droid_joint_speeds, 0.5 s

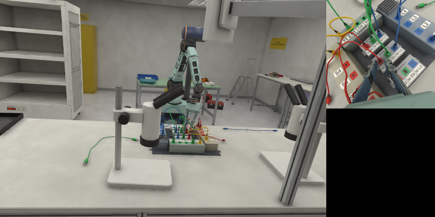R joints -19 18 0 130 -67 25 109, 489 46 64, 44 -26 -86, -50 -87 1, 24. Torso joints 430. Base. Camera 1754 -259 606, -95 10 -31, 8 99 8

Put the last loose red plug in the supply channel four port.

[0.23, -0.28, 0.32, -0.48, 1.17, 0.84, -1.21, 0.82, 0.000, 0.000, 0.000, 0.000]
